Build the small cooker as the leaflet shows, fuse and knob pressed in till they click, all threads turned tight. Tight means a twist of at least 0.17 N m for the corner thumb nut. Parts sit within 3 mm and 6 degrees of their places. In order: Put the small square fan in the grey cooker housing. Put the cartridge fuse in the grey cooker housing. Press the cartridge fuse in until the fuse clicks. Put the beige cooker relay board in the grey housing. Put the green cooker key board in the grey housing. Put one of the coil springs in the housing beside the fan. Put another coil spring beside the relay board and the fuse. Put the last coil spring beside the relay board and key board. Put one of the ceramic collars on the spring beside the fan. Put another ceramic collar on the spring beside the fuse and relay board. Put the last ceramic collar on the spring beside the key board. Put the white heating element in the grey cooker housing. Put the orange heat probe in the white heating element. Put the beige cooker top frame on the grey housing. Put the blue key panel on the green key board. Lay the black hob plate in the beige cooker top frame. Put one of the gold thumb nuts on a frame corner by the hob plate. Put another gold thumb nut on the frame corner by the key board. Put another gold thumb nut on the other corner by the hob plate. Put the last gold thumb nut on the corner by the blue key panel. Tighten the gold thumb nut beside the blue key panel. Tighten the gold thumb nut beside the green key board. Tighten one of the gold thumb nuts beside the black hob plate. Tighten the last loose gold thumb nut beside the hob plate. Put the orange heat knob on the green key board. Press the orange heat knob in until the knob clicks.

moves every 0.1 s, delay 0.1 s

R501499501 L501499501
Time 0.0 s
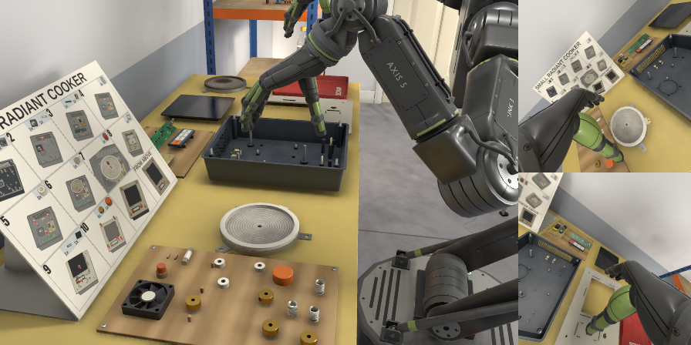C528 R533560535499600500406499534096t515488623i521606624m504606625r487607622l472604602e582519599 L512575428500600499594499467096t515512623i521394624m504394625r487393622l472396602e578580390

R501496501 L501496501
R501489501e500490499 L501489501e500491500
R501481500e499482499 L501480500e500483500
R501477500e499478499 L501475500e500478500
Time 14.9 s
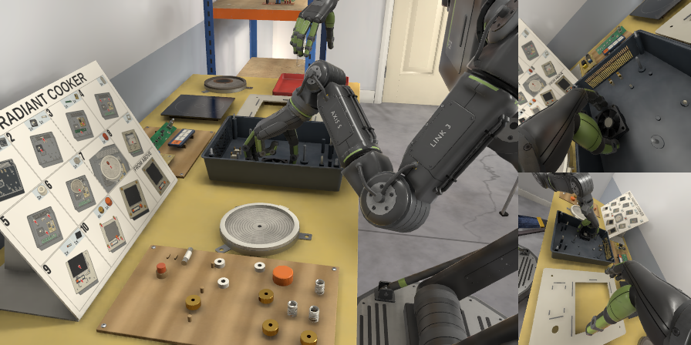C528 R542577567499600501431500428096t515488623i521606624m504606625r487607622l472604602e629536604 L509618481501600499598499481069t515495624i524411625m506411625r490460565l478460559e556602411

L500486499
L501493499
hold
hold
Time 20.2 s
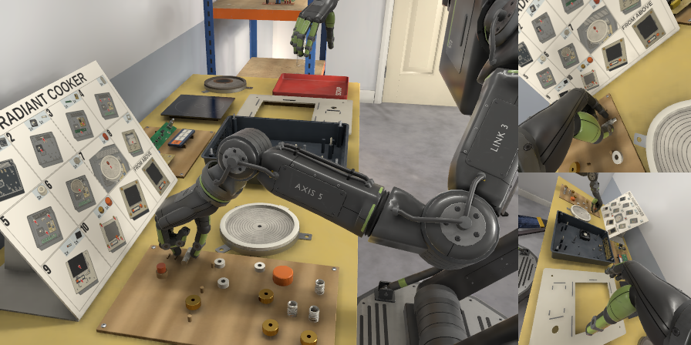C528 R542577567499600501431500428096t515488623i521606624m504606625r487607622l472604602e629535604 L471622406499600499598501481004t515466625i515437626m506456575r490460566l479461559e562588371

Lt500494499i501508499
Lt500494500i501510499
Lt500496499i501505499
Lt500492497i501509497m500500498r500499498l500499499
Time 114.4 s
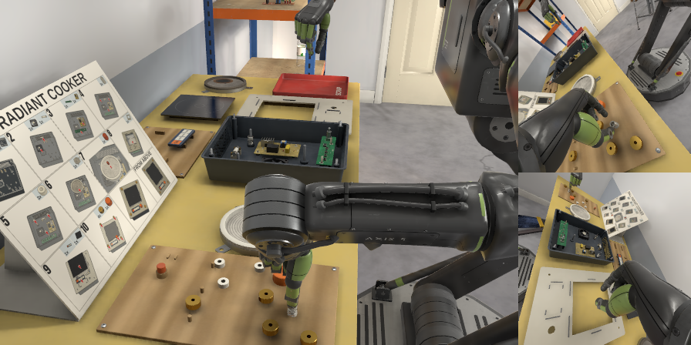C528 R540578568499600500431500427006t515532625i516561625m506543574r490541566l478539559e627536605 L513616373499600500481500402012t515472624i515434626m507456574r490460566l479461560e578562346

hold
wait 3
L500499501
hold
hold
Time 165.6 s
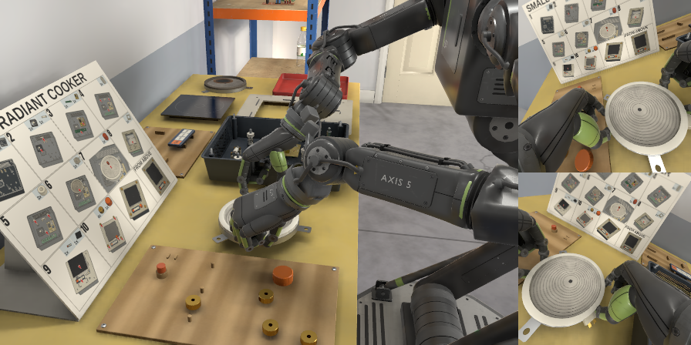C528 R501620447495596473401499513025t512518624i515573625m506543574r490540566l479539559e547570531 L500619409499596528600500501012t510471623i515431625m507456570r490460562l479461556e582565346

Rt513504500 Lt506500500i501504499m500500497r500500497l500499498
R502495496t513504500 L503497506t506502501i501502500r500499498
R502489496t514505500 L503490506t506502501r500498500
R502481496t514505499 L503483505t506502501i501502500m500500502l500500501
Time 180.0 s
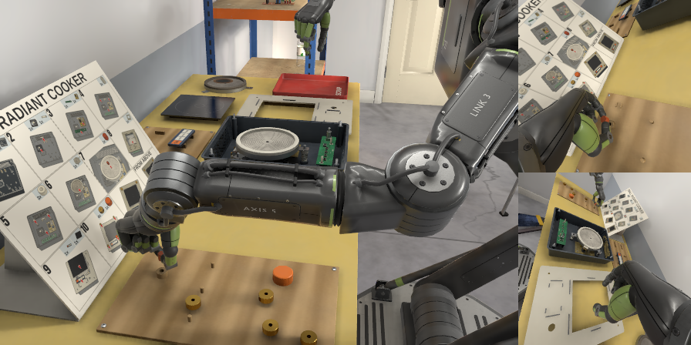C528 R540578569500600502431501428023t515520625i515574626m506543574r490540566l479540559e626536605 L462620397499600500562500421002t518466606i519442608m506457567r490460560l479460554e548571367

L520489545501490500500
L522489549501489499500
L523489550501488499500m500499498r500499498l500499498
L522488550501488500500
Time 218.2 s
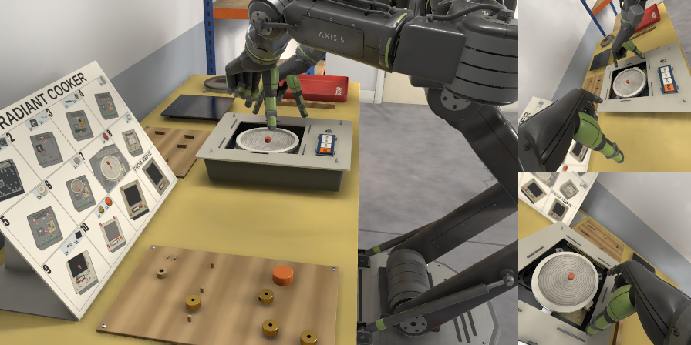C528 R514602515498600494402499519072t515488623i515606624m506544574r490540566l479539559e539559589 L502578449499600500535501406072t515512623i515395624m506456574r490460566l479461560e568536381

hold
hold
hold
hold
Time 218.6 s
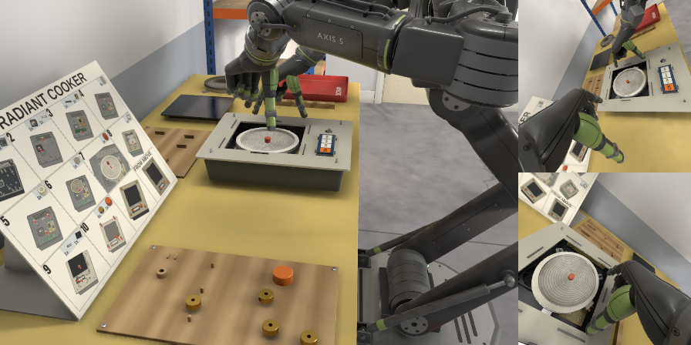C528 R513602515498600494402499520072t515488623i515606624m506544574r490540566l479539559e540559590 L501578450499600500535501406072t515512623i515395624m506456574r490460566l479461560e567536381

hold
hold
hold
hold
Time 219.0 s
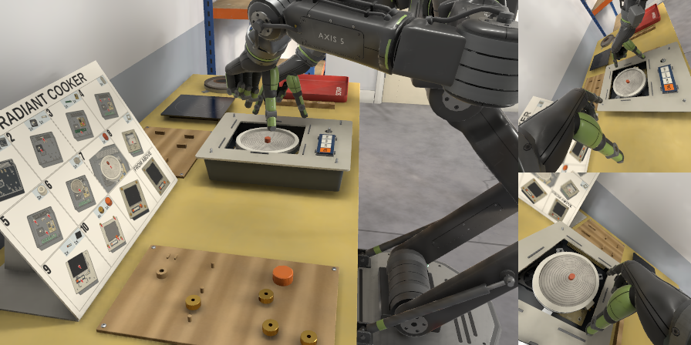C528 R513602515498600494402499520072t515488623i515606624m506544574r490540566l479539559e540559589 L501578449499600500535501406072t515512623i515395624m506456574r490460566l479461560e567536381

hold
hold
R498494506t500506502i500492502 L498495508500498500500t500494501i500504501
R495490512499500500500t500513502i500483502 L494493516501496499500t500486501i500512501
R489494523t500513501i500484501 L488499528501493499500t500486501i500512501
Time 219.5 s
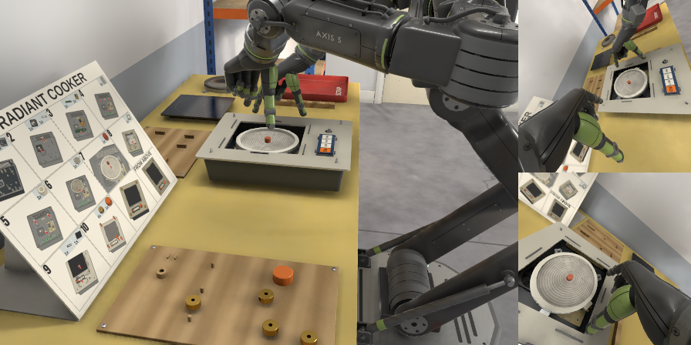C528 R513601516498600494402499520067t515490624i515601625m506544574r490540566l479539559e540559590 L500577451499600501537501407068t515510623i515398625m506456574r490460566l479461560e566536382

R484501531498500501500t500511500i500488500 L483507538502490499500t500489501i500509500
R481505537497500501500i500489500 L481512544502489498500i500510499
R480506539i500495500 L480513545502488498500t499497498i499511500
R479505540498500500500t500502498i500495500e519494532 L480513545502488498500t500492499i500510500
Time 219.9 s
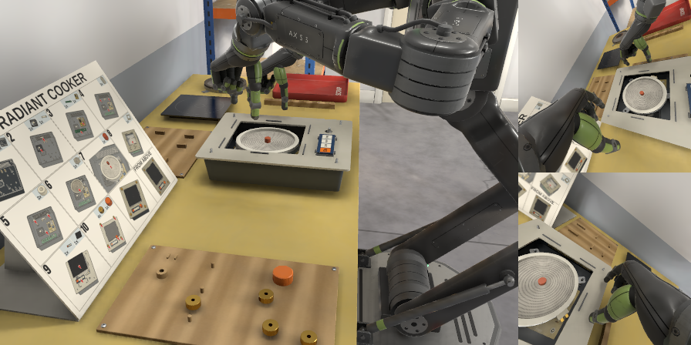C528 R505601530497600491402499520044t515504626i515583626m506544574r490540566l479539559e545558603 L493581468502600504550502413047t515496625i515413625m506456574r490460566l479461560e553540387

R479505540498500501500t500508500i500497500e521494532 L481512545502488499500t500490500
R479505541497500501500t500501500i500498500e522495529 L480512545502488499500t500497500i500504500
R479506541497500501500t500507500i500491499m500500499r500501498l500500499 L480512546502488499500t500492500i501511499m500500497r500499498l500499498
R479505540498501501500t500502500i500499500m500500501r500501500l500500501 L480513546502488499500t500500499i500502500m500501500r499500500l501500500
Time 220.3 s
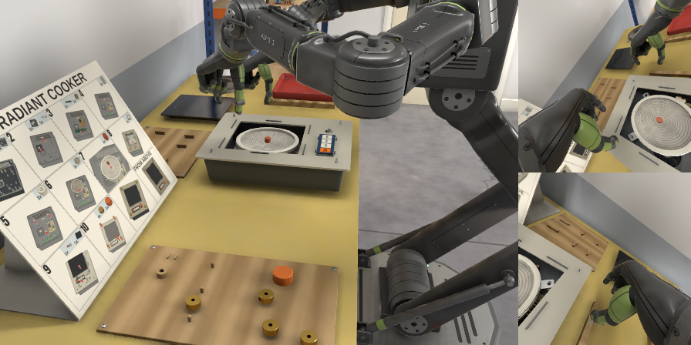C528 R496604547497599488402499519038t515508625i515580626m506544574r490540566l479539559e554556616 L484587487504600507565503424035t515489625i515421626m506456574r490460566l479461560e537546398

R479505540498501501500m500500501l500500501 L480513546503487499500t501490499i501508499m500500499r500500499l500500499e471510536
R479505540497500501500t500503500m500500501r500500501l500500501 L480513545503487498500t500501500i499494500m500500502r500500501l500500501
R479506541t500505499i500495499m500500499l500500499 L480513544502488499500t500501500m500500501
R479505540498500501500t501513499i501486498m500500497r500500497l500500497 L480514545502488499500
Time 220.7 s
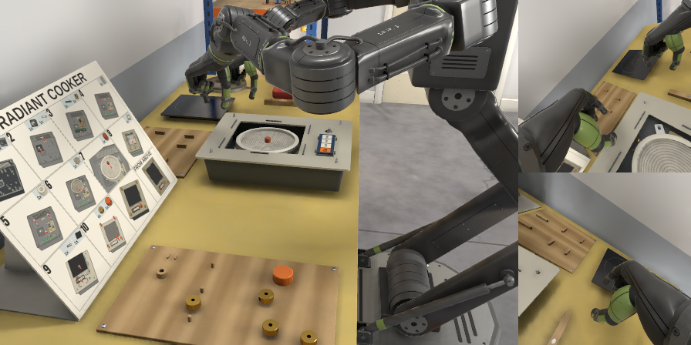C528 R487607564496599485402499520034t515512625i515579626m506544575r490541566l479539560e562555624 L475593507506599512578503437028t515483624i515425625m506456574r490460566l478461559e525551415

R479505540498501501500t500501500i500502500m500500499r500499500l500500499 L480513545502487499500
R479505540498501501500m500500501r500500501l500500501e506495506 L480513544502487499500
R479505539497500501500 L480513544502488499500
R479504539 L479513544503488498500e490505551
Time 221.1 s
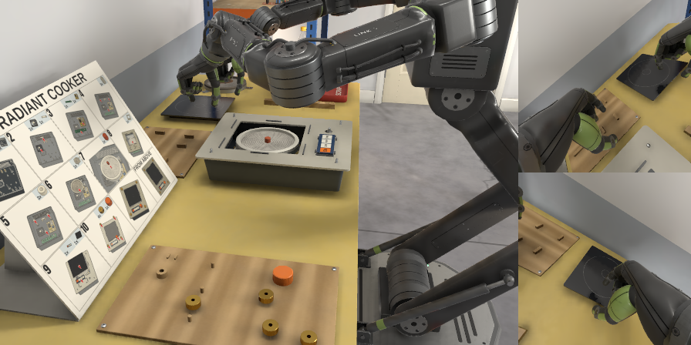C528 R477610582495598482402499520030t515516625i515578625m506543574r490540566l479539559e567554628 L466599527506599516588503452032t515486624i515421625m506457574r490460566l478461560e516556435

R479505540498500501500 L479513544503487498500
R479505539498500501500 L479513543502487499500
R479505538498501501500 L480514543502488499500
R481504533 L482517537502490499500
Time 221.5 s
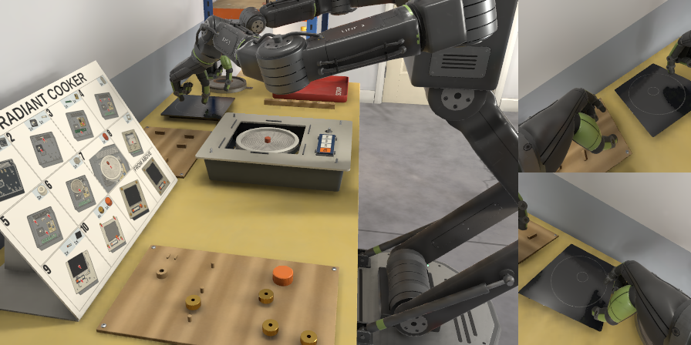C528 R468613599495597478402499520032t515514625i515579625m506544574r490540567l478539560e567553628 L457605547506598520595501469032t515486624i515421625m506457574r490460566l478461560e514558458

R485504528499500501500 L486521528502491500500
R490507517 L492522515
R496509509 L497520505501498501500e505503517
R499506502 L499512499
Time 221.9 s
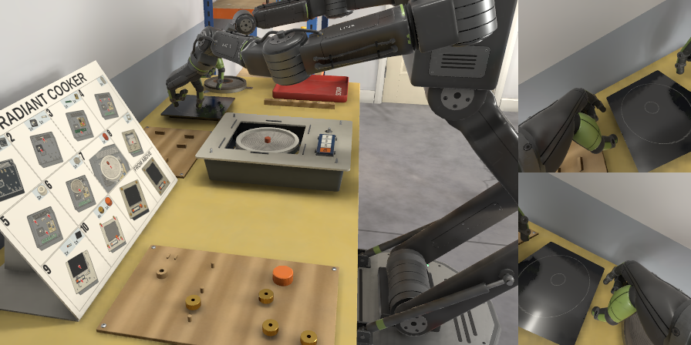C528 R462616610495597476402499520032t515514625i515579625m506544575r490540567l478539560e564555625 L452614559505597522598500479032t515486624i515421625m506457574r490460566l478461560e517560478

L500503498500499500500
R501499498
L501498499
hold
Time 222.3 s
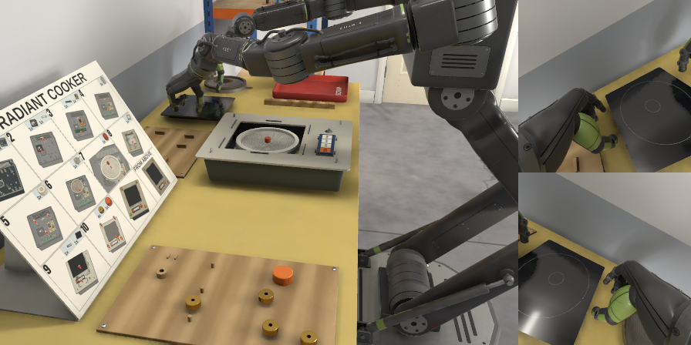C528 R462618611494597477402499520032t515514625i515579625m506544575r490540567l478539560e563556624 L452617559505597522598500480032t515486624i515421625m506457574r490460566l478461560e518560479

hold
R501498498 L501498498
L501498497
R501498498 L501498497
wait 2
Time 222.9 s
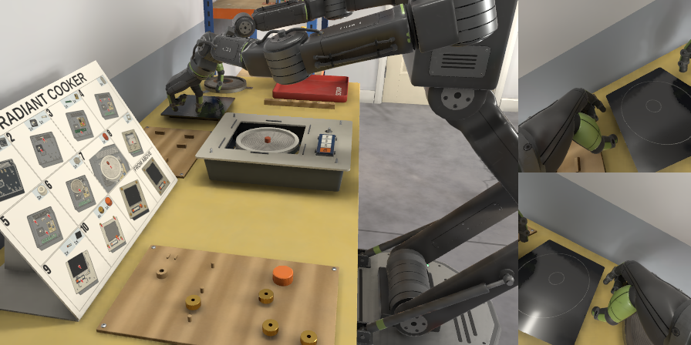C528 R462617610494597477402499520032t515514625i515579625m506544575r490540567l478539560e563556624 L452616558505597522598500480032t515486624i515421625m506457574r490460566l478461560e517560479

R502504500 L502507499501500500500
R504509500500500499500 L503514499e502504503
R503512500 L503516499501500499500e502502505
R502510499 L502512499e502501506
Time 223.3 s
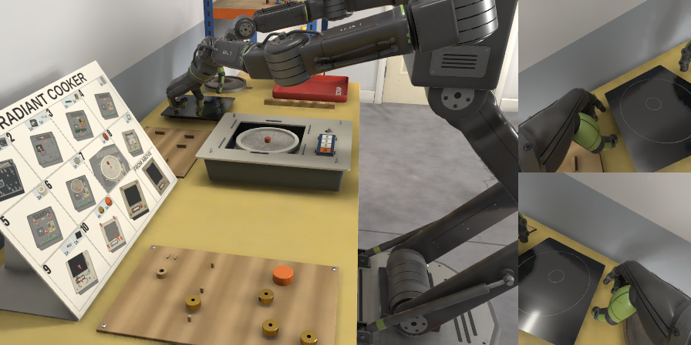C528 R462620611495597477402500520032t515514625i515579625m506544575r490540567l478539560e563557624 L452620558505597523598500480032t515486624i515421625m506457574r490460566l478461560e518561479

R501505499 L501507499
hold
hold
hold
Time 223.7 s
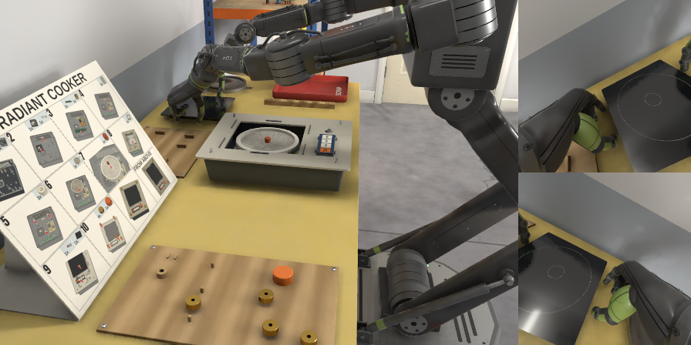C528 R463623611495597477402500520032t515514625i515579625m506544575r490540567l478539560e563559624 L453624558506597524598499480032t515486624i515421625m506457574r490460566l478461560e518561480

R500498496 L502498501
R500498493 L503498504
R500499492 L503498505
R500499493 L502499505
R500498493 L502499504
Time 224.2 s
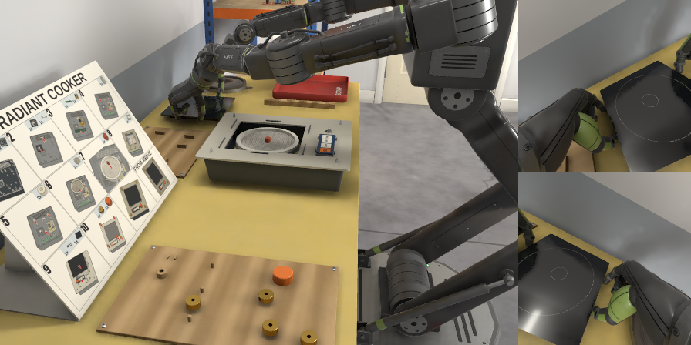C528 R462623609495597477402500520032t515514625i515579625m506544575r490540567l478539560e562559623 L453623560506597524598499480032t515486624i515421625m506457574r490460566l478461560e519561482

R500498493 L503498504
R500499493 L503498504t502499501
R500498494t503500500 Li501499501
R500494494t504500500i501499500 L503494503i502499501
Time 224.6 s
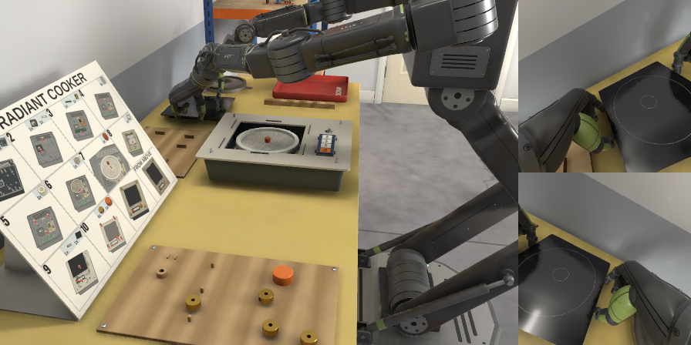C528 R462623608495597477402500521032t512514624i514580625m506544575r490540567l478539560e562559623 L453624561506597523598499480033t513487624i514421625m506457574r490460566l478461560e519561483

R500489494 L503489503t504498500
R500486494t505499500i502499500 L503486503
R500486494 L504485503t505499500
R500489494t505499500 L504488503i502501500
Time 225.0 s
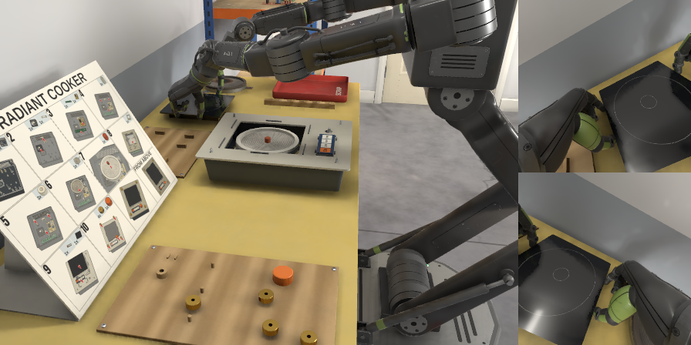C528 R462620608495597477402500521032t513514624i514580625m506544575r490540567l478539560e563557624 L453621561506597523598499480032t513485624i514420626m506457574r490460566l478461560e519560482

Rt505500500 Lt506500501
Rt505500500 Lt506500500
R500497494t506500501i502499501 Lt506500500
R500496494e498496499 L503496504t507500500
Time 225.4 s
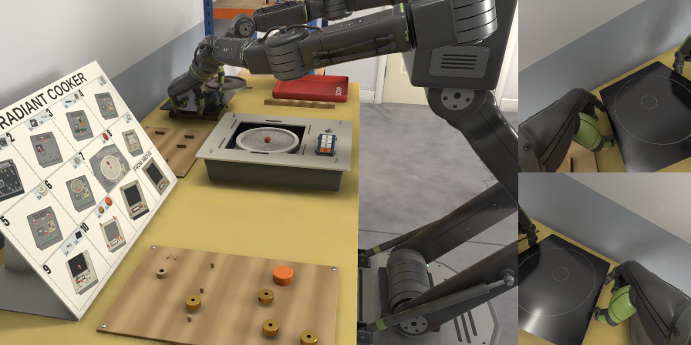C528 R462618608495597478402500521032t514514624i514579625m506544575r490540567l478539560e563557624 L453619561505597523598499480032t513486625i515420626m506457574r490460566l478461560e518559482

R500490494 L504490504i502501499
R500482494i502499500 L504482504
R500475493t506501500 L504474504t507499500
R500470493 L504470504
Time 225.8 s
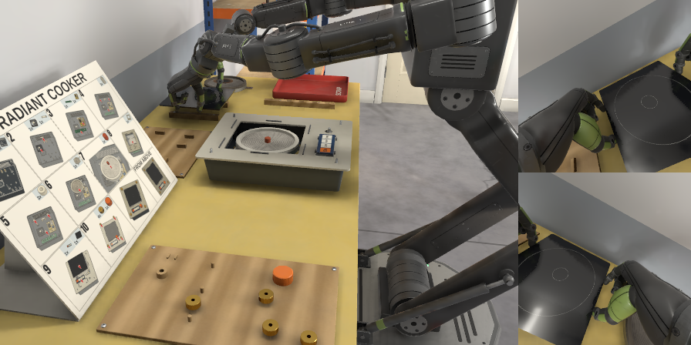C528 R462614608495597478402500521032t514514625i515579626m506544575r490540567l478539560e563554625 L453615561505597523598499480032t514486624i515421625m506457574r490460566l478461560e517558481

R500468493 L504468504t507499500
R500468494 L504468504i501501501
R500473494 L504472504t508499500e497485501
R500478493 L503478504
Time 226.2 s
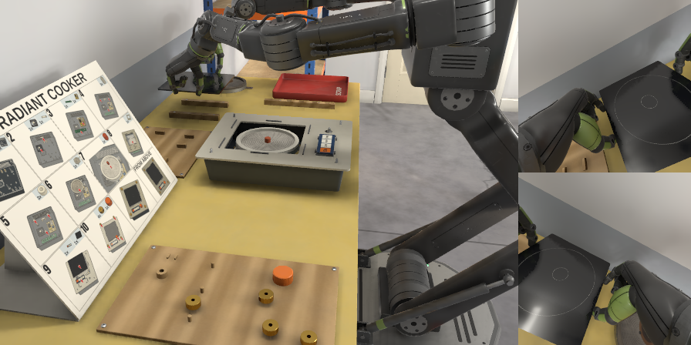C528 R462602608495597478402500521032t514514625i515579626m506544575r490540567l478539560e564550627 L453603561505597523598499480032t514486624i515421625m506457574r490460566l478461560e515553479

R500486493t507500500 L503486503501500500500
Rt507500499
Lt508499500
hold
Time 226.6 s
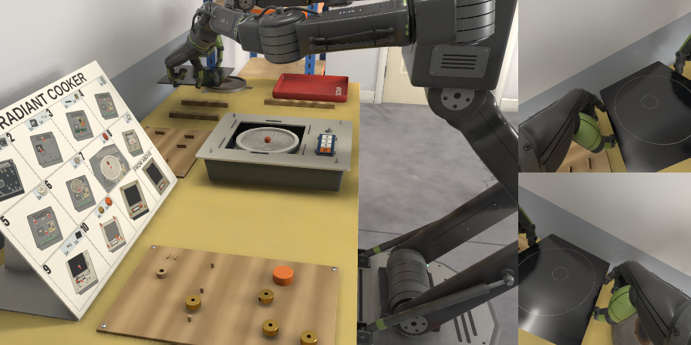C528 R462599609495597478402500521032t515514624i515579626m506544575r490540567l478539560e564548627 L453599561505597523598499480032t514486624i515421626m506457574r490460566l478461560e515550478

Li501500500 B500501500
Ri502499499 B498508500
B494522500
B489537500
